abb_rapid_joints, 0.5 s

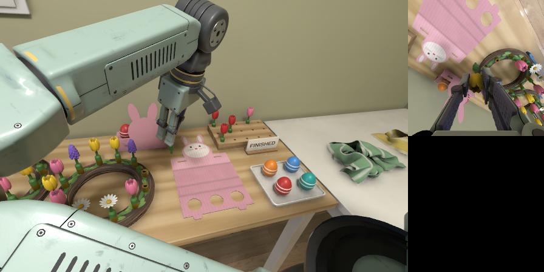R joints -41 110 65 120 75 101 86, 615 -144 172, 26 4 -97, -18 98 0, 24. Torso joints 552. Camera 311 132 455, 49 -66 -58, -77 -64 8
MoveAbsJ [-41.1,110.4,64.9,119.9,74.9,101.0,86.4], vmax, fine, tool0;
g_MoveTo 23.8;
Set_torso [552.0];

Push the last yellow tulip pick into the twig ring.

MoveAbsJ [-53.7,106.1,67.2,125.8,78.7,98.6,90.0], vmax, fine, tool0;
g_MoveTo 20.1;
